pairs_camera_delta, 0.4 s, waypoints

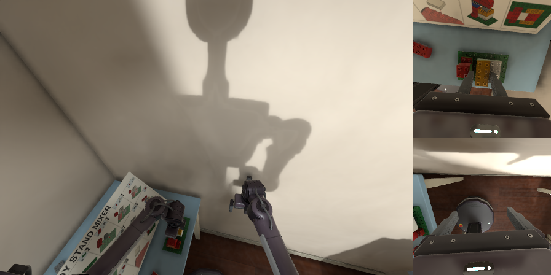R 177 351 688, 0 74 68, 99 7 -8, 110. L -150 432 683, -15 71 69, 19 -66 72, 37. Base. Camera 872, 0 -73 -68

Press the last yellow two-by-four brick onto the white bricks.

R: position x=+1 y=+0 z=+0 rotation rx=+0.1 ry=+0.0 rz=+0.0 | L: position x=-42 y=+38 z=-64 rotation rx=-0.1 ry=-4.8 rz=-5.4 | base forward=+0 left=+0 turn_left=+0.0
